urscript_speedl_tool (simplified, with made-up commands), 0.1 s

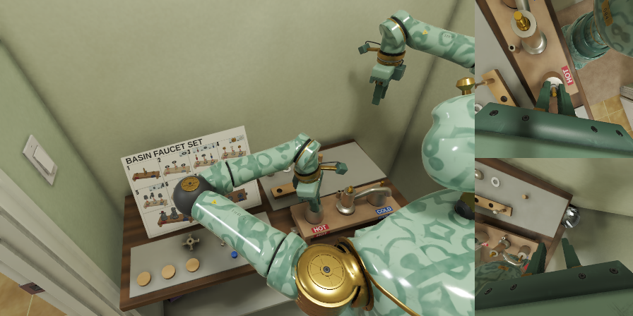R 389 535 771, 1 100 0, 65 -1 76, 32. L 159 706 505, 23 97 -9, -37 0 -93, 15. Base. Camera 1675, -7 70 71, 99 10 0

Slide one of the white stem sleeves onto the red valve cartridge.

right: speedl(in_tool([0.000, 0.000, 0.000, 0.00, 0.00, 0.00]), a=5)
right: rq_move(182)
left: speedl(in_tool([-0.002, -0.002, 0.003, 0.00, 0.00, 0.00]), a=5)
left: rq_move(196)
set_base([0.000, 0.000, 0.00])
